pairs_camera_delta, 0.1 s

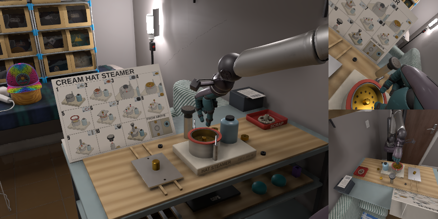R 134 36 994, 6 91 42, -44 -35 83, 10, tips 15 30 125, 15 64 126, 6 44 74, -10 41 66, -22 39 59. Base. Camera 586, -2 -92 -40

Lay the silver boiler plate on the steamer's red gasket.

position x=+0 y=+0 z=+0 grip=+1 thumb thumb_x=+0 thumb_y=-2 thumb_z=+0 index index_x=+0 index_y=+3 index_z=+0 middle middle_x=+0 middle_y=-1 middle_z=+3 ring ring_x=+0 ring_y=+0 ring_z=+0 little little_x=+0 little_y=+0 little_z=-1 | base forward=+0 left=+0 turn_left=+0.0
